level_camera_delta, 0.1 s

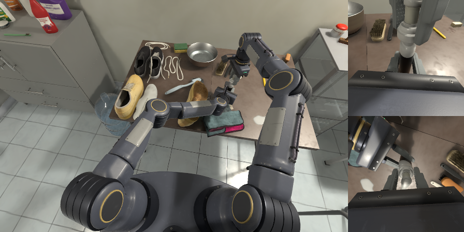R 313 643 616, 0 100 0, -19 0 98, 36. L 316 717 619, 49 35 80, 85 0 -53, 28. Camera 1492, 0 85 52, 100 0 0

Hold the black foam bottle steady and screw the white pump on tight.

R498504500500500500496 L500500500500500500496
